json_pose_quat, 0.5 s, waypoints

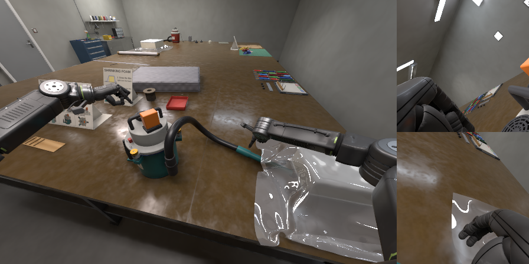R 623 -285 93, 12 12 -98, 71 -71 0, 63, tips 13 1 104, 20 77 105, 5 77 105, -9 34 56, -18 33 50. L 622 276 323, 36 -53 -77, -43 63 -64, 0, tips 17 -37 68, 14 -40 104, 5 -37 63, -8 -33 55, -18 -32 50. Base. Head 0 40. Camera 136 0 574, 76 0 -65, 0 -100 0
{"right": {"position": [0.623, -0.285, 0.093], "rotation": [0.033, -0.921, -0.380, -0.080], "gripper": 0.063, "thumb": [0.013, 0.001, 0.104], "index": [0.020, 0.077, 0.105], "middle": [0.005, 0.077, 0.105], "ring": [-0.009, 0.034, 0.056], "little": [-0.018, 0.033, 0.050]}, "left": {"position": [0.622, 0.276, 0.323], "rotation": [0.099, -0.276, 0.898, -0.328], "gripper": 0.000, "thumb": [0.017, -0.037, 0.068], "index": [0.014, -0.040, 0.104], "middle": [0.005, -0.037, 0.063], "ring": [-0.008, -0.033, 0.055], "little": [-0.018, -0.032, 0.050]}, "base": [0.000, 0.000, 0.000], "head": [0.000, 0.701]}

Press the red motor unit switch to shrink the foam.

{"right": {"position": [0.624, -0.285, 0.092], "rotation": [0.033, -0.921, -0.380, -0.079]}, "left": {"position": [0.624, 0.274, 0.322], "rotation": [0.098, -0.276, 0.898, -0.328], "index": [0.014, -0.041, 0.105]}, "base": [-0.038, -0.066, 0.142]}
